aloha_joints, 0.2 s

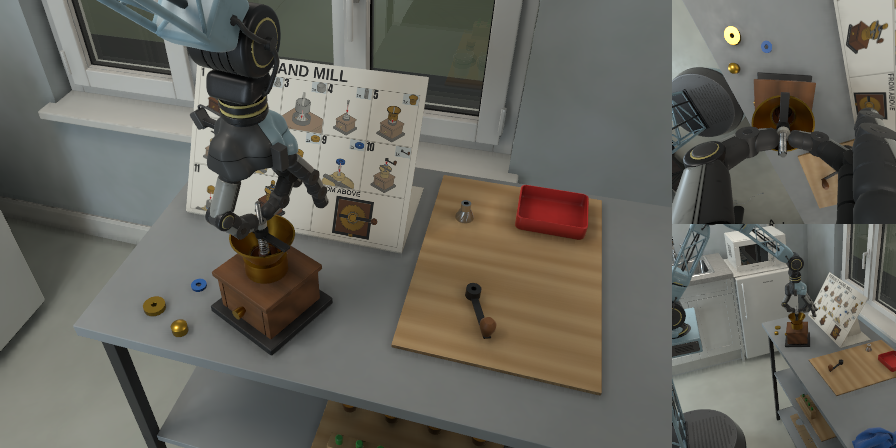R joints -8 28 -11 105 7 47 15, 697 2 185, 0 0 -100, 94 -35 0, 10, tips 0 -18 158, 30 104 173, 0 15 160, -30 95 177. Torso joints 521. Base. Camera 107 -351 769, 70 28 -66, 35 -94 -3
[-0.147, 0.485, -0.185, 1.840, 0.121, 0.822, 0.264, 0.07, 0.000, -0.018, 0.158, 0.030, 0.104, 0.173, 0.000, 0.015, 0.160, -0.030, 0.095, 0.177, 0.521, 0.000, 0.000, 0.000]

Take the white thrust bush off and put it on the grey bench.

[-0.150, 0.463, -0.189, 1.829, 0.114, 0.855, 0.268, 0.00, 0.000, -0.013, 0.156, 0.030, 0.108, 0.170, 0.000, 0.008, 0.157, -0.030, 0.096, 0.176, 0.521, 0.000, 0.000, 0.000]
